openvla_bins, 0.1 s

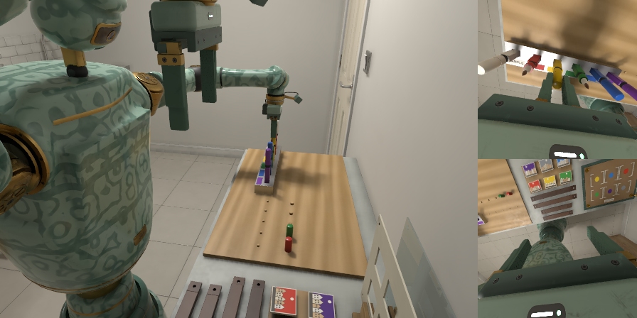R -56 -71 407, 0 90 43, -20 43 -88, 110. L 135 -99 1198, 1 90 43, -19 42 -89, 18. Base. Camera 590, -1 -90 -43

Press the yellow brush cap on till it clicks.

128 128 128 128 128 128 255 128 126 127 128 128 128 39 128 128 128
